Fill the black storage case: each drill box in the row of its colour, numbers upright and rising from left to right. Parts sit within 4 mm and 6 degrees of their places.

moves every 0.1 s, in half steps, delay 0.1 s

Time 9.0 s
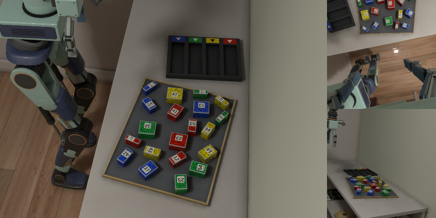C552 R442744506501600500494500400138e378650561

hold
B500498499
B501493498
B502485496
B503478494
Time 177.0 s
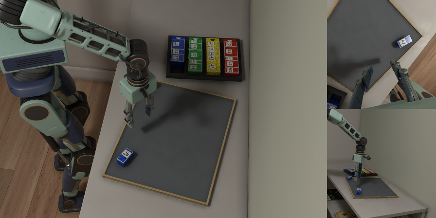C552 R487799473501600501425501434062e412684473

R460504404498474501500
R464510415498476501500
R471514428498480501500
R478516448498486501500
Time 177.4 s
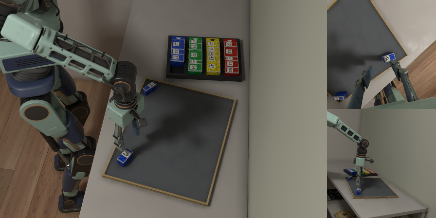C552 R479800453500600501438501421062e402690469

R488516470500492500500
R495512487500496500500
R501508496
hold
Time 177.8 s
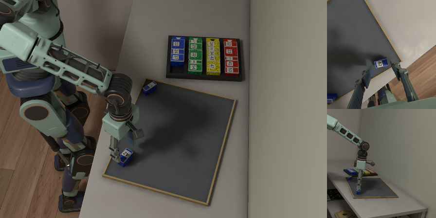C552 R476803447500600501443501418062e400694467

R500502500
hold
hold
hold
R500512500
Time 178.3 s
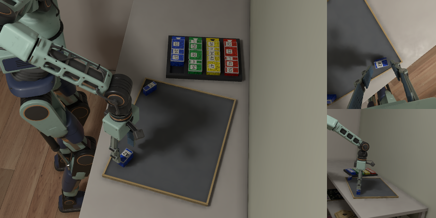C552 R477804447500600501443501418062e400694466

R500524500
R500528500
R500524500497500499492
R500518500
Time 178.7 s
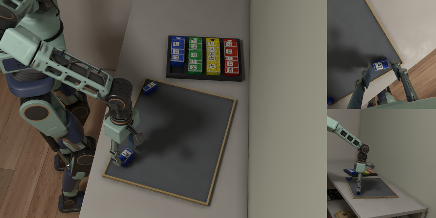C552 R477809447500600501443501418062e401696465

R501510502500500500500
R500504500
hold
R500500500
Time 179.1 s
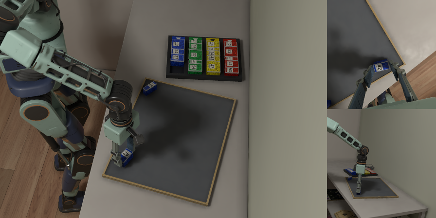C552 R477811447500600500443500418054e402697465

R500500500500500500489
hold
hold
hold
hold
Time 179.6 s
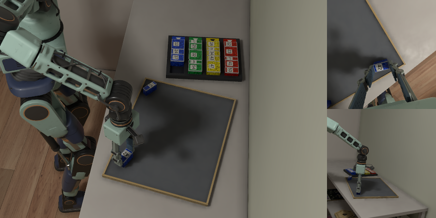C552 R476811447500600500443500418049e402697465

hold
R500482500
R501464502500498500500
R506450511500492500500
R511446526500484500500
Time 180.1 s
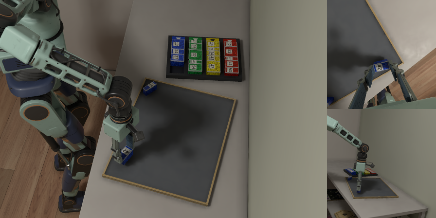C552 R477806448501600500444500417049e401695466

R526454557500466500500
R538468586500448500500
R545484599501440502500
R545494601501438502500
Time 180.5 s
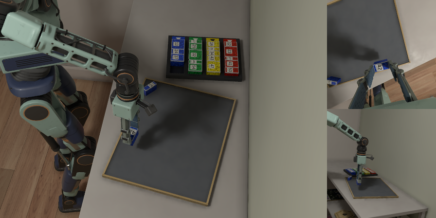C552 R483797462501600499470500404049e402689469

R546498603502438499500
R545500601502440499500e545514495
R546500603502438499500
R546502603502438499500
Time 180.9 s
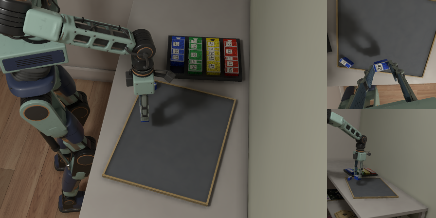C552 R492796484500600500516500401049e412690469

R546500603500436500500
R545500601500438500500
R545500601502438499500
R545500601502438499500
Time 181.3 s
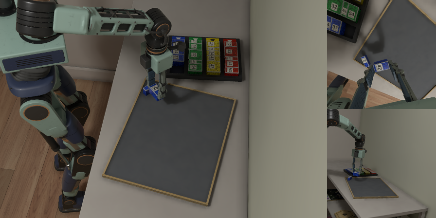C552 R502796506500600500560500420049e426693471

R546500603500438500500
R546500603500438500500
R545502601502438499500e581530531
R544506597502440499500e578534535
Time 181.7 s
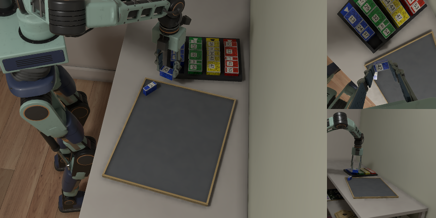C552 R512796529500600500590500456049e444697477

R538512584502448499500e570530537
R530516570499458498500e555526532
R519518544499474498500e537520521
R509518520502488499500
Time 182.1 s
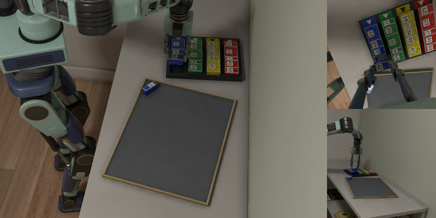C552 R519799546500600500600500491049e460703485

R505512507502496499500
R501508502
hold
hold
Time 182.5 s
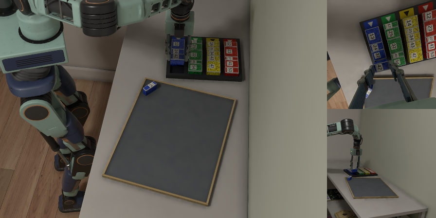C552 R520802548500600500600500494049e462706486

hold
R500506500
R500514500
R500522500e505494507
R500528500e508484516
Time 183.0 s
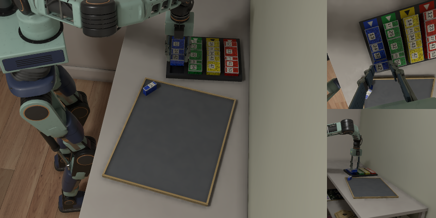C552 R520803548500600500600500494049e463706486

R501528502
R501526502
R500522500
R500516500
